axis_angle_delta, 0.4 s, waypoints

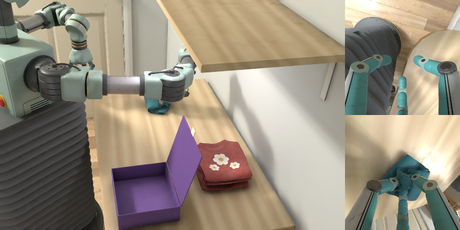R 501 -275 37, -25 32 -91, -57 71 41, 5, tips 0 -9 146, 11 6 147, -9 7 147. L 319 22 95, 0 0 -100, 99 15 0, 50, tips 0 33 147, 28 -17 146, -29 -17 147. Base. Camera -532 -1182 890, 64 53 -56, 66 -75 4

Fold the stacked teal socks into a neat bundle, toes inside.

right position: 0.0 0.0 0.0; gripper: 7.4; thumb: 0.0 -3.6 0.1; index: 2.8 1.7 -0.1; middle: -3.0 1.6 -0.1
left position: 0.0 0.0 0.0; gripper: 5.0; thumb: 0.0 0.1 0.0; index: 0.0 0.0 0.0; middle: 0.0 0.0 -0.1
base: 0.0 0.0 0.0
